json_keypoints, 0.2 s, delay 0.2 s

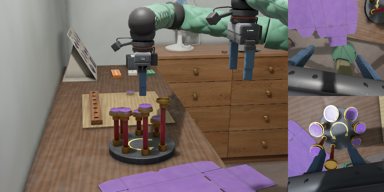R 751 73 217, 0 0 -100, -9 -100 0, 56. L 518 293 324, 0 0 -100, 0 -100 0, 110. Base. Camera 842 1271 548, -8 -96 -28, -100 8 0
{"right": {"points": [751.1, 73.1, 337.5, 754.8, 111.1, 217.5, 747.5, 35.0, 217.5]}, "left": {"points": [517.9, 292.9, 444.1, 517.7, 228.0, 324.0, 517.5, 358.0, 324.1]}, "base": [0.0, 0.0, 0.000]}

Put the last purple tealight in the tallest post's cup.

{"right": {"points": [753.0, -27.1, 323.5, 756.2, 10.9, 203.4, 749.6, -65.2, 203.5]}, "left": {"points": [517.7, 292.8, 444.3, 517.5, 227.9, 324.2, 517.3, 357.9, 324.4]}, "base": [0.0, 0.0, 0.001]}
